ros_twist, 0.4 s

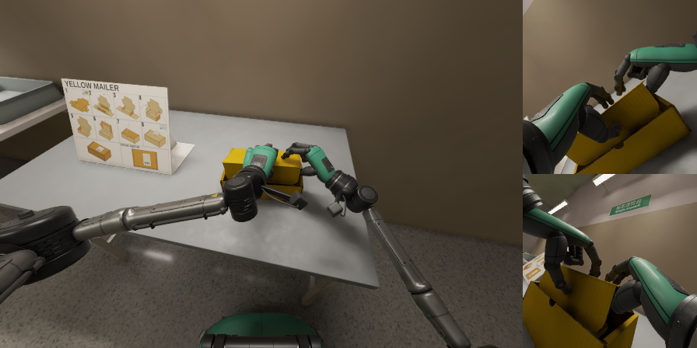R 545 -78 909, 51 73 -45, 49 18 85, 14, tips 10 29 124, 24 58 124, 4 59 123, -10 43 56, -22 42 51. L 516 -23 905, 53 -11 -84, -81 21 -54, 42, tips 16 -21 124, 23 -78 125, 6 -77 124, -10 -42 60, -22 -41 55. Base. Head 0 38. Camera 153 0 1267, 68 0 -73, 0 -100 0

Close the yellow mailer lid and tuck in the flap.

right_twist: {linear: {x: -0.006, y: -0.007, z: 0.006}, angular: {x: 0.00, y: 0.00, z: 0.00}}
right_gripper: {position: 0.021}
right_thumb: {thumb_x: 0.008, thumb_y: -0.013, thumb_z: -0.001}
right_index: {index_x: 0.000, index_y: 0.019, index_z: 0.002}
right_middle: {middle_x: 0.002, middle_y: 0.017, middle_z: 0.004}
right_ring: {ring_x: 0.000, ring_y: -0.004, ring_z: 0.007}
right_little: {little_x: 0.000, little_y: -0.003, little_z: 0.004}
left_twist: {linear: {x: 0.000, y: 0.000, z: 0.000}, angular: {x: 0.00, y: 0.00, z: 0.00}}
left_gripper: {position: 0.026}
left_thumb: {thumb_x: 0.000, thumb_y: 0.000, thumb_z: 0.000}
left_index: {index_x: 0.000, index_y: 0.004, index_z: 0.000}
left_middle: {middle_x: 0.000, middle_y: 0.000, middle_z: 0.000}
left_ring: {ring_x: 0.000, ring_y: 0.000, ring_z: 0.000}
left_little: {little_x: 0.000, little_y: 0.000, little_z: 0.000}
cmd_vel: {linear: {x: 0.000, y: 0.000}, angular: {z: 0.000}}
head: {pan: 0.00, tilt: 0.00}
